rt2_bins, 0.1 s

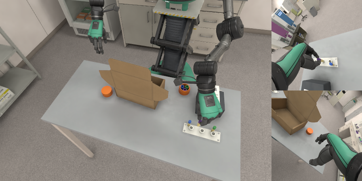R 485 -263 166, 0 0 -100, 97 25 0, 73, tips 15 2 125, 24 91 125, 6 91 125, -10 40 66, -22 39 59. L 686 321 100, 0 1 -100, -83 -55 -1, 0, tips 15 -37 124, 16 -59 125, 6 -45 63, -10 -42 56, -22 -41 51. Base. Camera 1054 270 747, -50 -33 -80, -43 90 -9

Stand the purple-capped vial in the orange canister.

0 128 128 128 128 128 128 61 128 128 128 128 128 128 128 128 128 128 128 128 128 128 128 116 118 134 128 128 128 255 128 128 128 128 128 128 128 128 128 128 127 127 128 127 128 128 128 128
